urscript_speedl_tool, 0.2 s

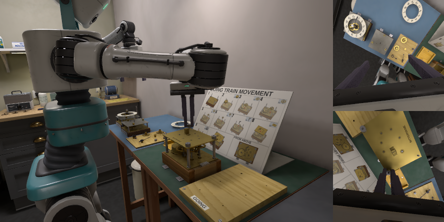R 75 217 741, 0 100 0, -99 0 15, 14. L -185 40 1054, 0 100 0, 92 0 -40, 128. Base. Camera 357, -1 21 98, 100 7 0

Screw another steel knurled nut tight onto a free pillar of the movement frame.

speedl(in_tool([-0.001, -0.001, 0.020, 0.00, 0.00, 0.00]), a=5) # right
rq_move(255) # right
speedl(in_tool([0.000, 0.000, 0.000, 0.00, 0.00, 0.00]), a=5) # left
rq_move(0) # left
set_base([0.000, 0.000, 0.00])
